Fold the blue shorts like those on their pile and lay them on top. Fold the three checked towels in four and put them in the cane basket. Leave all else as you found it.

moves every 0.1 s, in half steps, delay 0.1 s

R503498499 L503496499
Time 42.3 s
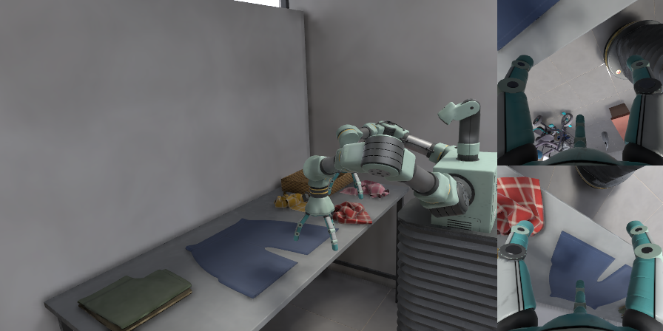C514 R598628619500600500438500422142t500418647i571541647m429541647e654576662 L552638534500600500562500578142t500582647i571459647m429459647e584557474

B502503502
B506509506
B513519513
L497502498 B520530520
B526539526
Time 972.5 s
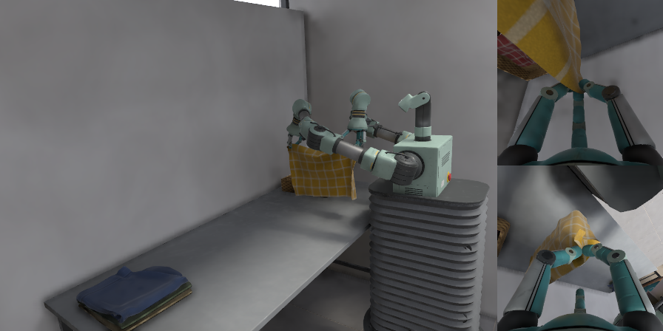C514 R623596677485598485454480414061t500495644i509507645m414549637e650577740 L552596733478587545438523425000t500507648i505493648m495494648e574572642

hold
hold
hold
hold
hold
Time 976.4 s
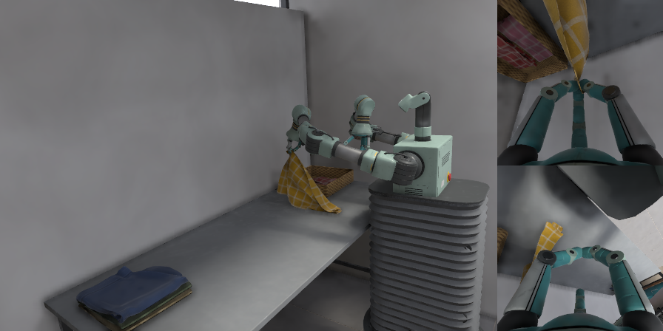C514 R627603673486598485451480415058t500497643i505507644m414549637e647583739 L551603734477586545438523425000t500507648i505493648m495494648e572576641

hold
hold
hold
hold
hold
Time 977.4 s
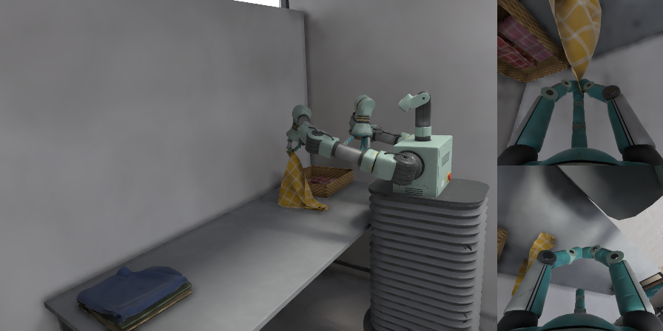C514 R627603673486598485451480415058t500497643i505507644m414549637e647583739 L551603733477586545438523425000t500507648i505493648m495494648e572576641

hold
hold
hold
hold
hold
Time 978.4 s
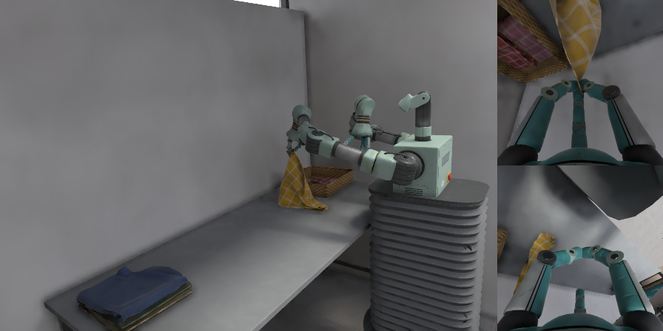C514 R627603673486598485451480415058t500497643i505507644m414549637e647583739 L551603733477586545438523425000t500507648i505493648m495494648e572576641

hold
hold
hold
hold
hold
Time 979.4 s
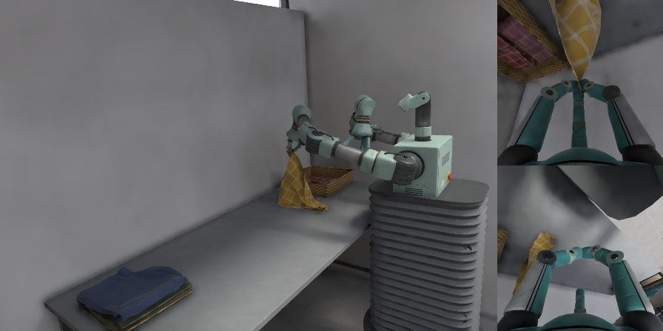C514 R627603673486598485451480415058t500497643i505507644m414549637e647583739 L551603733477586545438523425000t500507648i505493648m495494648e572576641

hold
hold
hold
hold
hold
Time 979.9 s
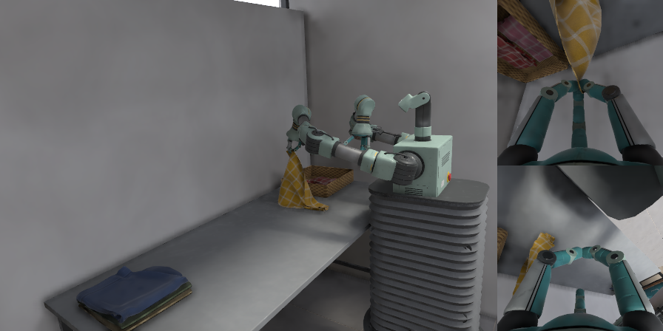C514 R627603673486598485451480415058t500497643i505507644m414549637e647583739 L551603733477586545438523425000t500507648i505493648m495494648e572576641

hold
hold
hold
hold
hold
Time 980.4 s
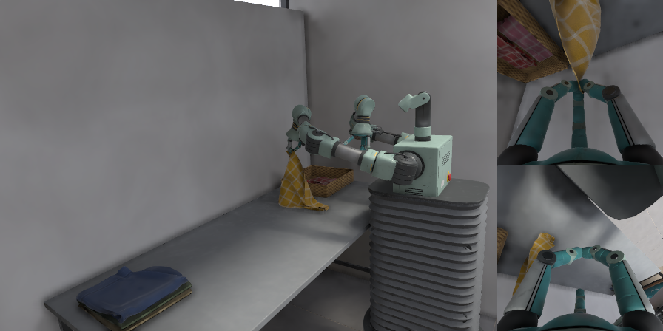C514 R627603673486598485451480415058t500497643i505507644m414549637e647583739 L551603733477586545438523425000t500507648i505493648m495494648e572576641

hold
hold
hold
hold
hold
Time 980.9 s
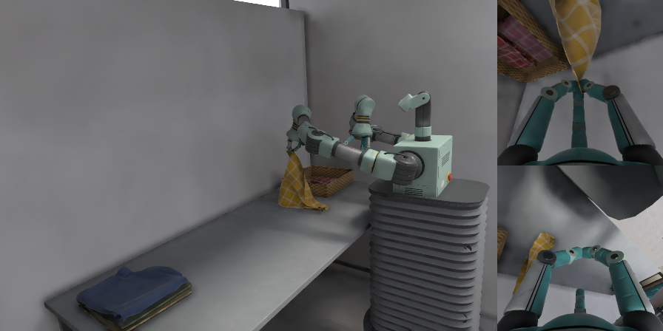C514 R627603673486598485451480415058t500497643i505507644m414549637e647583739 L551603733477586545438523425000t500507648i505493648m495494648e572576641

hold
hold
hold
hold
L503492495500498500500
L503486492503496499500
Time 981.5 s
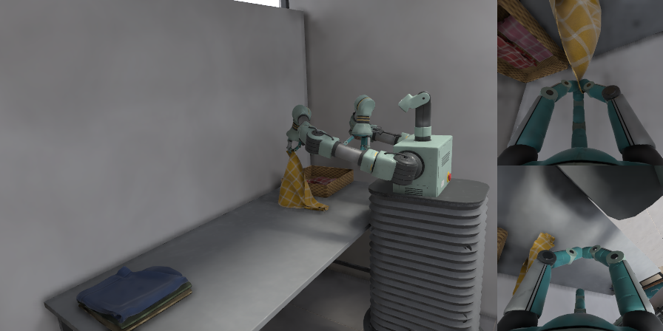C514 R627603673486598485451480415058t500497643i505507644m414549637e647583739 L551603733477586545438523425000t500507648i505493648m495494648e572576641

L503478488503494499500
L503472483504492498500
L504466482504490498500
L505462477505488496500
L506456475505486496500
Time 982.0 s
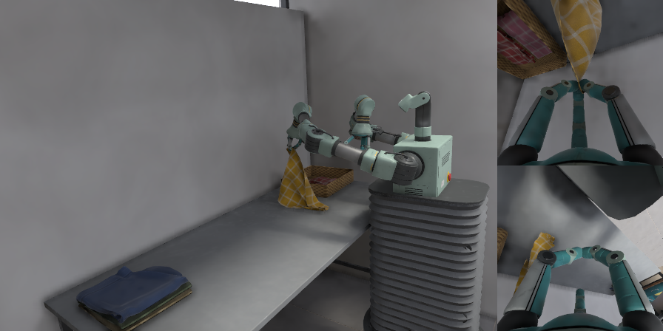C514 R627603673486598485451480415058t500497643i505507644m414549637e647583739 L551598731476586546443525422000t500507648i505493648m495494647e571574639

L506448471507484497500
L506444468508484495500
L505442465508482495500
L505442465508482495500
L504442467508480495500
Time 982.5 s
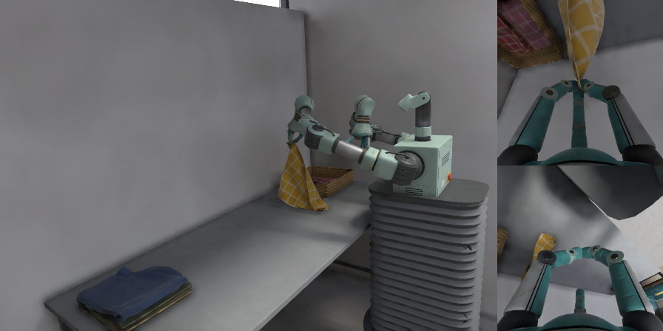C514 R627603673486598485451480415058t500497643i505507644m414549637e647583739 L552587725473584547453531417000t500507648i505493648m495494647e570568634

L504444467508480495500
L505444470508480495500
L503446469508480495500
L503448469508482495500
L503450469508480495500
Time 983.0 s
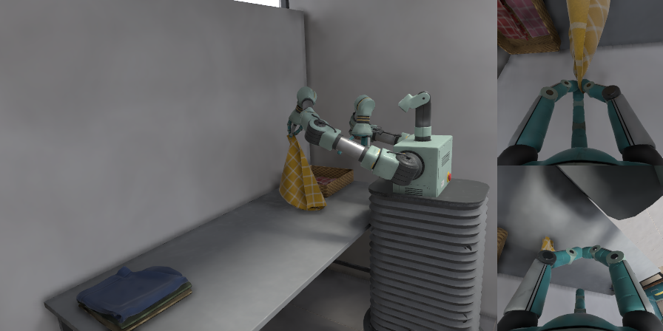C514 R627603673486598485451480415058t500497643i505507644m414549637e647583739 L552577719469582548466537414000t500507648i505493648m495494647e571562629

L505452470509480494500
L504452472509480494500
L504452472509480494500
L501454472509480494500
L502454471507478493500
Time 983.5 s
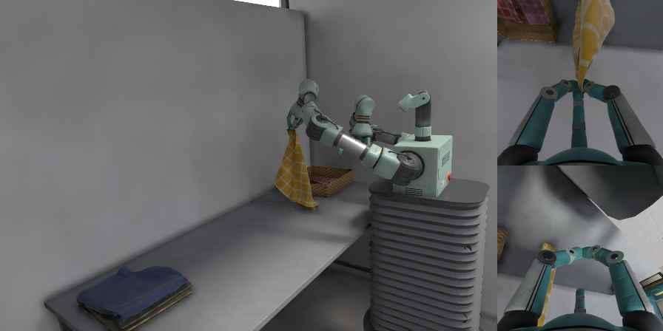C514 R627603673486598485451480415058t500497643i505507644m414549637e647583739 L552568713466581548479543412000t500507648i505493648m495494647e572557625

L501456472507478493500
L503456473507478493500
L503456473509480494500
L503458473509480494500
L503458473509480494500
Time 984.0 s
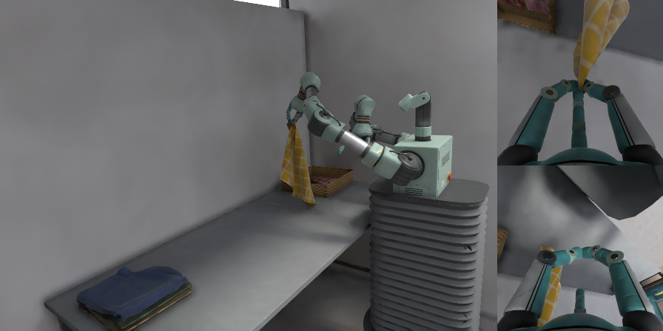C514 R627603673486598485451480415058t500497643i505507644m414549637e647583739 L552559708463580547495549413000t500507648i506493648m496494647e574553623

L501460475509480494500m537525458
L501462475509480494500
L501462475509480494500
L500464477506480494500
L500466477506480494500
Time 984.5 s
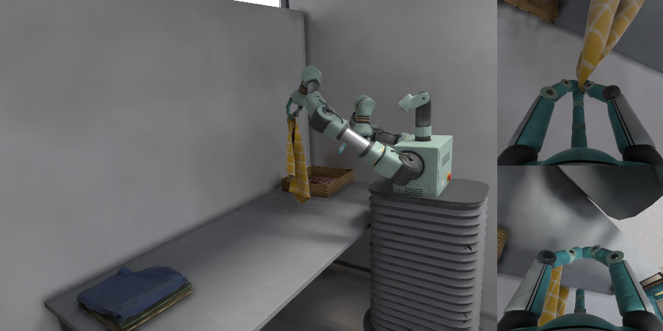C514 R627603673486598485451480415058t500497643i505507644m414549637e647583739 L551552703461579547509554416000t500507648i506493648m496494647e576548620

L500470481506482494500
L501474484508484495500
L501478487505486496500
L503482488505488496500
L502486489
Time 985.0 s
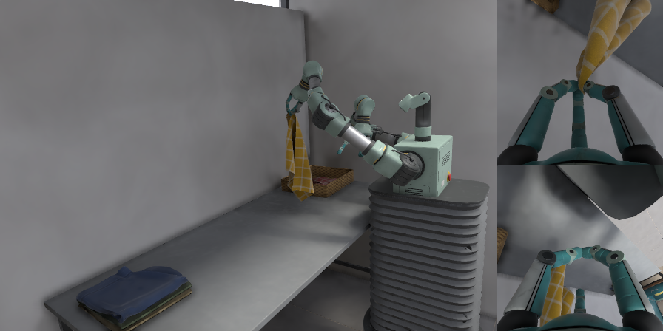C514 R627603673486598485451480415058t500497643i505507644m414549637e647583739 L551547700458579545520556420000t500507648i506493648m496494647e578545619

L503488492503494499500
hold
hold
L504496498500498500500
hold
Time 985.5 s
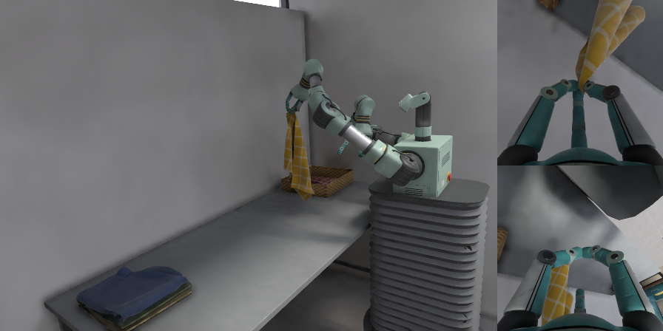C514 R627603673486598485451480415058t500497643i505507644m414549637e647583739 L550546699457579545523557421000t500507648i506493648m496494647e579545619

hold
L503498499
hold
hold
hold
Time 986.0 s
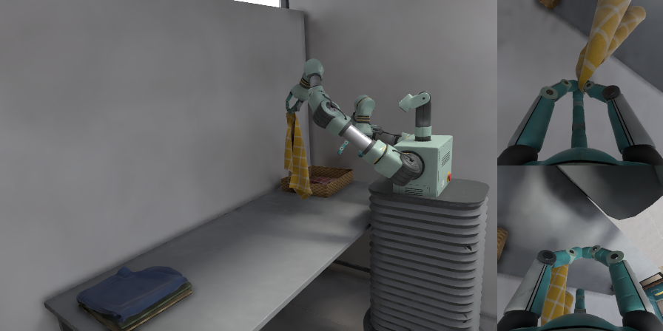C514 R627603673486598485451480415058t500497643i505507644m414549637e647583739 L550546699457579544523557421000t500507648i506493648m496494647e579545619

hold
hold
hold
hold
hold
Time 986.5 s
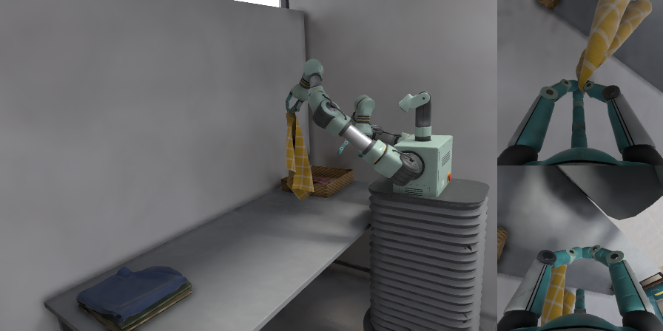C514 R627603673486598485451480415058t500497643i505507644m414549637e647583739 L550546699457579544523557421000t500507648i506493648m496494647e579545619

hold
hold
hold
hold
hold
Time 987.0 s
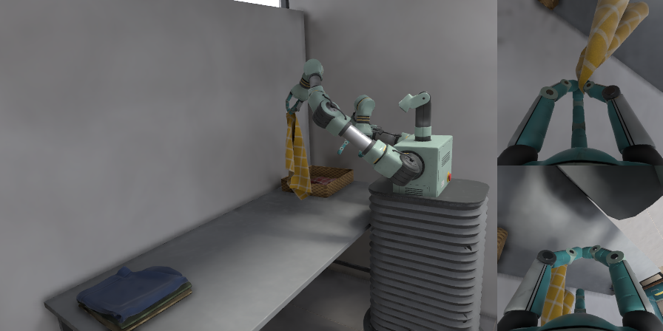C514 R627603673486598485451480415058t500497643i505507644m414549637e647583739 L550546699457579544523557421000t500507648i506493648m496494647e579545619

hold
hold
hold
hold
hold
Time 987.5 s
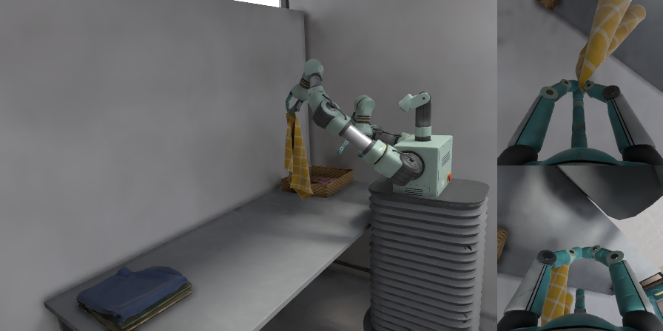C514 R627603673486598485451480415058t500497643i505507644m414549637e647583739 L550546699457579544523557421000t500507648i506493648m496494647e579545619

hold
hold
hold
hold
hold
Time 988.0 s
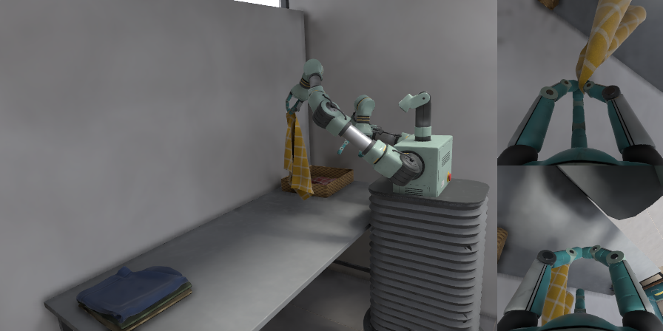C514 R627603673486598485451480415058t500497643i505507644m414549637e647583739 L550546699457579544523557421000t500507648i506493648m496494647e579545619

hold
hold
hold
hold
hold
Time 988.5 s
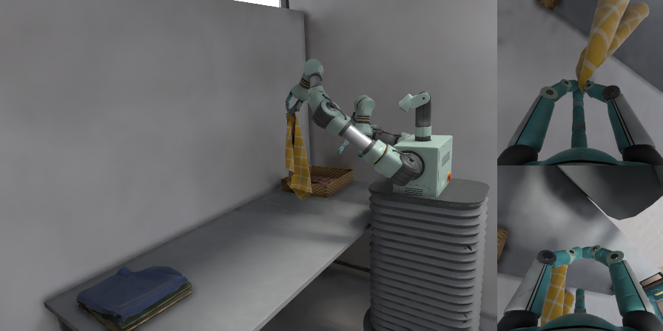C514 R627603673486598485451480415058t500497643i505507644m414549637e647583739 L550546699457579544523557421000t500507648i506493648m496494647e579545619

hold
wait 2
B499504500
B497514500
B495527500
B492539500
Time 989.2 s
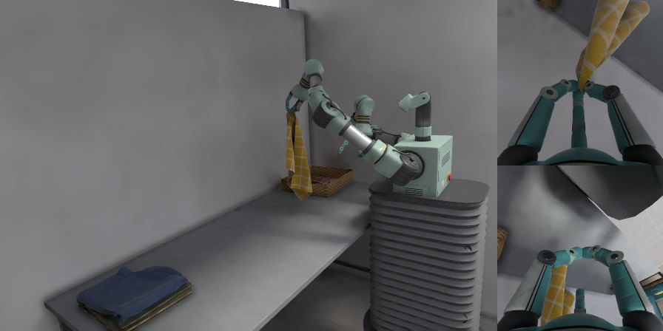C514 R626603672485598484451479415058t500497643i505507644m414549637e645583734 L550546698457579544523557421000t500507648i506493648m496494647e577545614

B490550500
B488559500
B487565500
B487567500
B487566499
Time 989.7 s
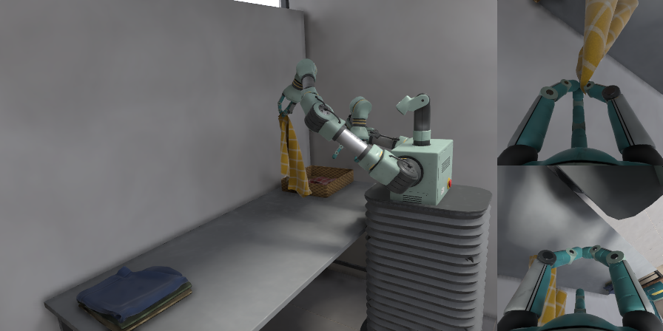C514 R613603646486598485451480415058t500497643i505507644m414549637e631583708 L536546671457579544523557421000t500507648i506493648m496493647e563545588

B488563499
B488557500
B490549501
L507496504500500500500 B492538500
B495525500
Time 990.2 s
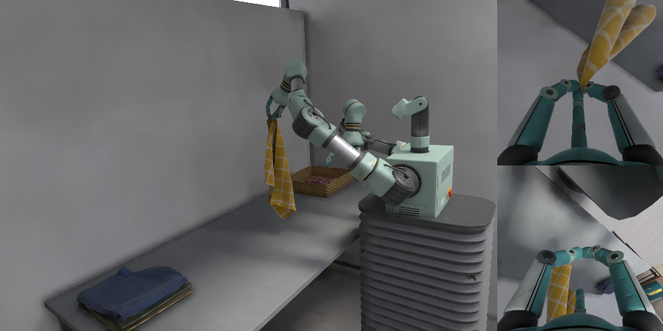C514 R599603619486598485451480415058t500497643i505507644m414549637e619583684 L522546645457579545523557421000t500507648i506493648m496494647e551545565

B498512500
hold
hold
hold
hold
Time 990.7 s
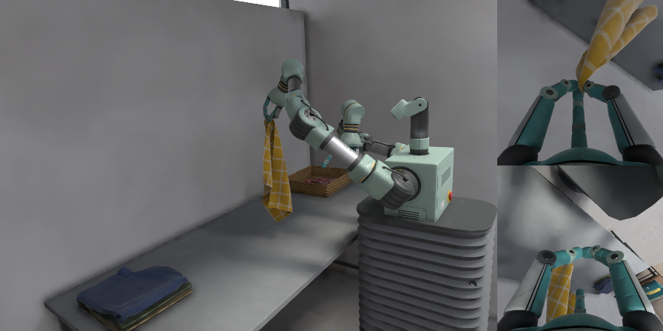C514 R597603617486598485451479415058t500497643i505507644m414549637e618583682 L521546643457579544523557421000t500507648i506493648m496494647e549545562

hold
hold
hold
hold
hold
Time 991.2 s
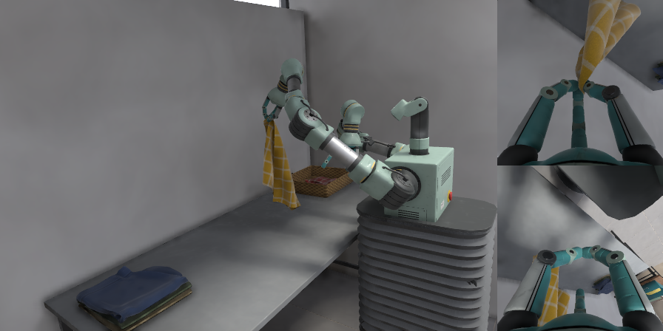C514 R597603616486598485451480415058t500497643i505507644m414549637e617583681 L520546641458579545523557421000t500507648i506493648m496494647e549545562

hold
hold
R503498499t500491501i509501500m529484512 L503496495500502500500
R503500502497502501500t500474503i524510503m554469511 L505496496499504502500
Rm551471506 L505496496496506502500
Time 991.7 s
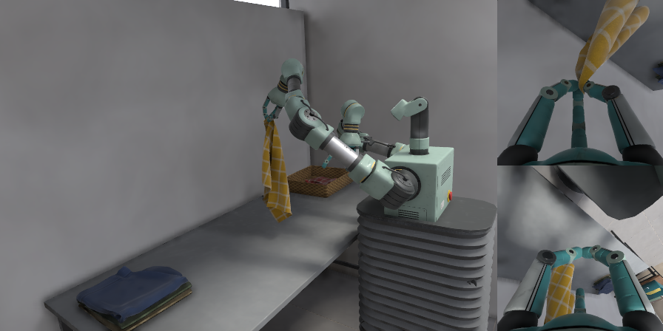C514 R597603616486598485451480415051t500492644i509507643m429541645e618583682 L521546641458579545523557421000t500507648i506493648m496494647e549545561

R504500505496504500500t500480502 L506498494496506502500
R503500507496504500500 L506498494496508502500
R504502509496506500500i502501500 L507498493495510504500
R504504509494506501500t500499500 L507498493493512503500
R504504509494508501500m501499500 L508496491492512505500
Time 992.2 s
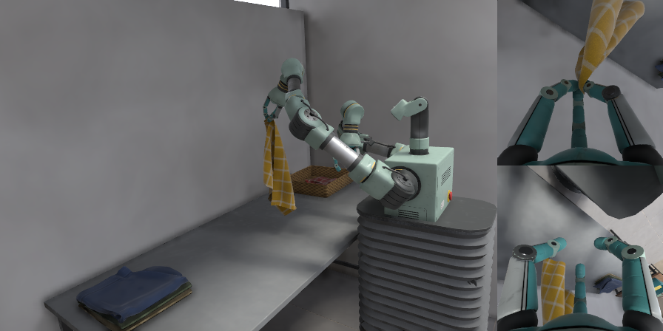C514 R597603617485597482448477417051t500467647i529517647m471517647e619586683 L521546641459579545517555418000t500507648i506493648m496494647e549544560

R505504510493508500500 L510496492491514504500
R504504512493508500500 L511496490491516506500
R505504515491510499500 L511498490490518505500
R504506517490510501500 L510498487490518505500
R504508517490512501500 L511498486489520507500
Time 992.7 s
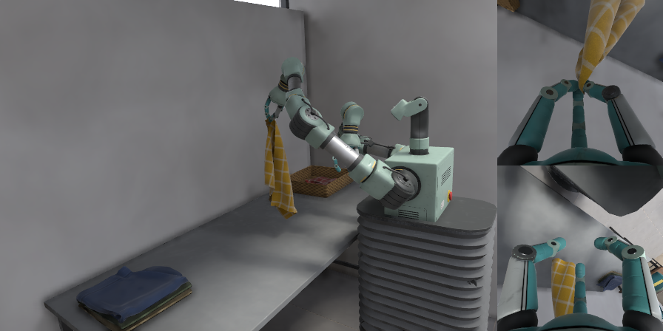C514 R598605620484596478444473422050t500467647i528517647m472516647e621590686 L523546639461581544507550414000t500507648i506493648m496494647e549543559

R504508517490512501500 L511496486489522507500
R503508518488512500500 L514496485486524508500
R503508518488512500500 L514496485486524508500
R502510520488512500500 L514498485486524508500
R502510520488514500500 L514498485486524508500
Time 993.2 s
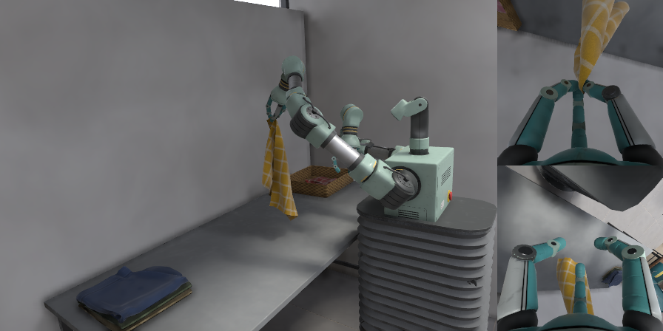C514 R598607623482594472438467429050t500467647i528517647m472516647e624597690 L525546636463583542491542410000t500507648i506493648m496494647e550542557

R500510519488514500500 L514498485486524508500
R500510519488514500500 L514496485486524508500
R500510519487514501500 L514498485486524508500
R500510519487514501500 L514496485486524508500
R500510519488514500500 L514498485486524508500
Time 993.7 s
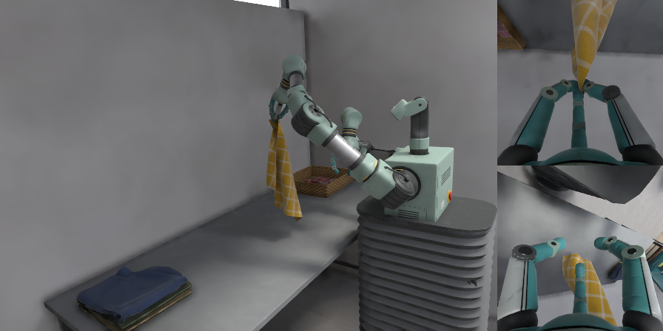C514 R597609627479592466431461439050t500467647i528517647m472516647e628604694 L527546633466585540473532409000t500507648i505493648m496494647e551540555

R498510518488514500500 L514496485486526508500
R498510518488512500500 L514498485486526508500
R497512517487512501500 L514498485486526508500
R497512517488514500500 L515498483486524508500
R497512517488514500500 L517496485487524509500
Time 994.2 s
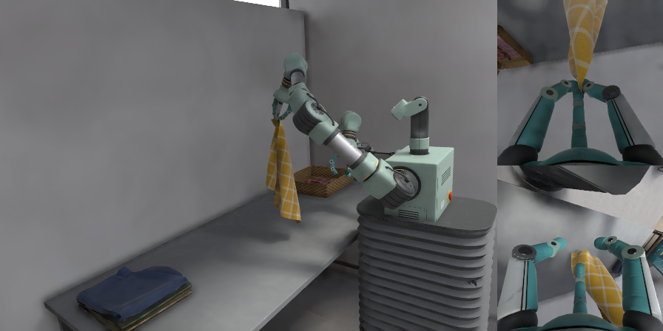C514 R596612631475588460426456449050t500467647i528517647m472516647e632612696 L529546631468587538456522413000t500507648i505493648m495494647e552538554

R495510516488514500500 L517496485487524509500
R495510516487514501500 L516498486486524508500
R495512516487514501500 L516498486485524509500
R495512516488514500500 L516498486485524509500
R493512515488512500500 L517496487485526509500
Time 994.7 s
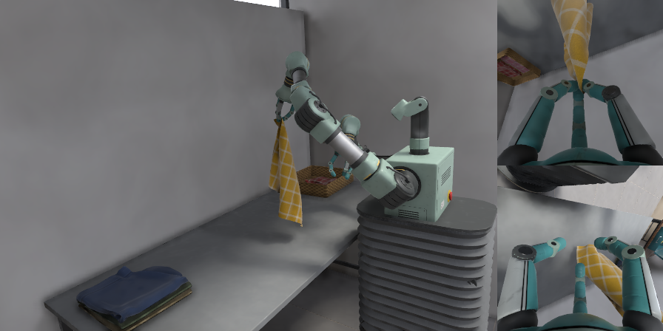C514 R595614634471585455422452460050t500467647i528517647m472516647e636619697 L532546628469589534441510420000t500507648i505493648m495494647e554536552

R493510512488512500500 L517498487486526508500
R490512513486512496500 L517498487487526506500
R492512514484512492500 L516498486488526504500
R490512515481512488500 L516498486489528503500
R490512515480510487500 L516496486489528503500
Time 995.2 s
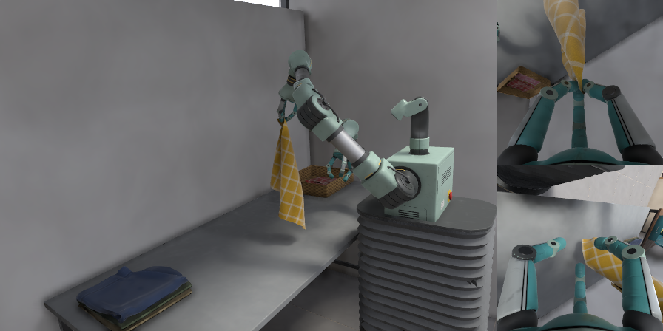C514 R593617637469581450417451472050t500467647i528517647m472516647e639626697 L535546626471590531427500431000t500507648i505493648m495494647e556535551

R489512514480510487500 L516498486491528504500
R489514514480510487500 L518498486491528504500
R487512513481510488500 L518498486491528504500
R487512513481512488500 L518498486489530503500
R487512513481512488500 L517498487489530503500
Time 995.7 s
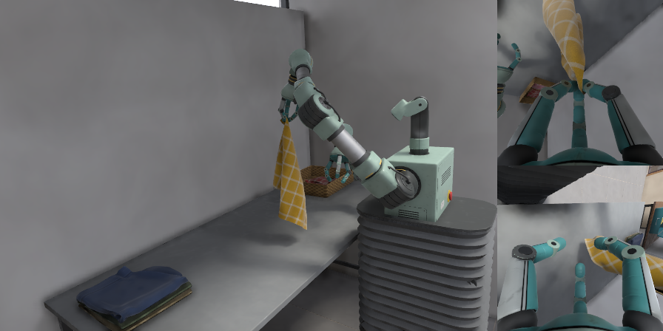C514 R590620640473576441412456484050t500467647i528517647m472516647e641632696 L538546623475592530415494447000t500507648i505493647m495494647e556534549

R489514514480512487500 L516498486489528503500
R488514516479510489500 L516498486491528504500
R488514516479510489500 L518498486489528503500
R486514515481510488500 L518500486488528504500
R486514515481510488500e502532485 L518498486488528504500
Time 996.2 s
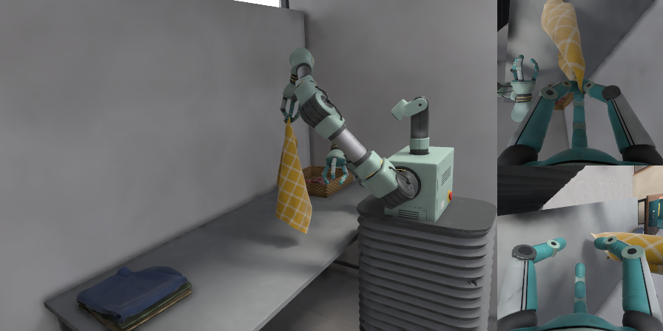C514 R587623643474569432408462497050t500467647i528517647m472516647e643639694 L541546621479594528407489466000t500507648i505492647m495495647e557532548

R486514515481510488500e502532485 L518498486491528504500
R486516515480510487500 L518498486491530504500
R484516514480510487500 L516500486491528504500
R484516514480512487500 L516500486489528503500
R483514515481512488500 L517498487489528503500
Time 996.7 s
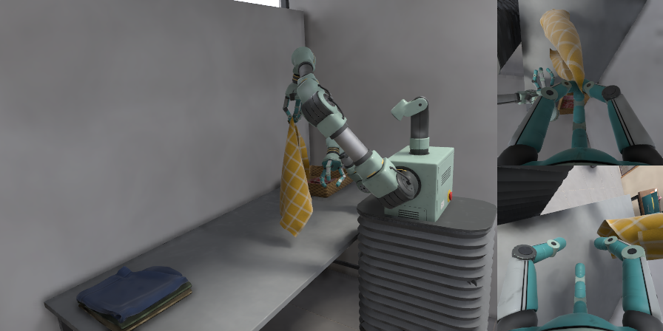C514 R584626646475561425405471508050t500467647i528517647m472516647e643645691 L544547618482595525402485486000t500507648i504492647m495495647e559531546

R485514517481512488500 L518498486489528503500
R485514517481510488500 L518498486491528504500
R486514515481510488500 L518500486491528504500
R485514512483508489500 L516500486491526504500
R485512512483508489500 L515500488491524504500
